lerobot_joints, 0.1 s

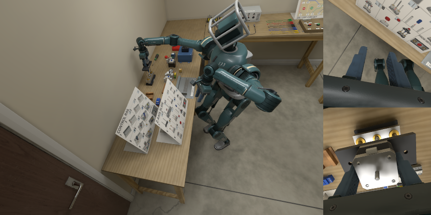R joints 93 55 -75 56 -98 106 34, 533 -491 1042, 0 0 -100, -56 -83 0, 57. L joints 137 59 -101 121 -69 91 51, 382 216 1160, 30 -6 -95, -19 -98 0, 35. Torso joints 382. Base. Camera 717 807 1912, -11 -64 -76, -92 35 -16
{"right_j1.pos": 93.0, "right_j2.pos": 55.0, "right_j3.pos": -74.7, "right_j4.pos": 56.0, "right_j5.pos": -98.5, "right_j6.pos": 105.7, "right_j7.pos": 33.9, "right_grip.pos": 52, "left_j1.pos": 136.7, "left_j2.pos": 58.6, "left_j3.pos": -101.5, "left_j4.pos": 121.1, "left_j5.pos": -68.7, "left_j6.pos": 90.8, "left_j7.pos": 51.4, "left_grip.pos": 32, "t1.pos": 382.0, "forward.pos": 0.0, "left.pos": 0.0, "turn_left.pos": 0.0}

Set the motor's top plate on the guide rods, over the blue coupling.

{"right_j1.pos": 92.3, "right_j2.pos": 55.2, "right_j3.pos": -74.7, "right_j4.pos": 56.4, "right_j5.pos": -98.5, "right_j6.pos": 105.0, "right_j7.pos": 33.9, "right_grip.pos": 43, "left_j1.pos": 136.7, "left_j2.pos": 58.9, "left_j3.pos": -101.5, "left_j4.pos": 121.3, "left_j5.pos": -68.7, "left_j6.pos": 90.8, "left_j7.pos": 51.4, "left_grip.pos": 32, "t1.pos": 382.3, "forward.pos": -0.1, "left.pos": 0.1, "turn_left.pos": 0.0}
